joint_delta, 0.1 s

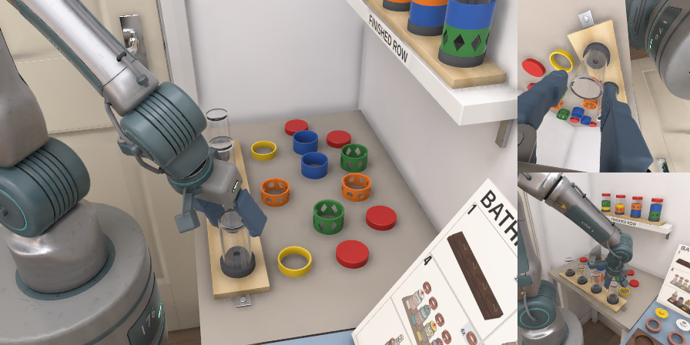R joints 18 -8 141 31 53 -113, 324 13 112, 9 40 -91, -97 25 2, 57. Torso joints 32. Camera 509 -570 639, -16 79 -59, 99 16 -5

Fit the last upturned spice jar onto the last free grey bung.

R478471463450542575500
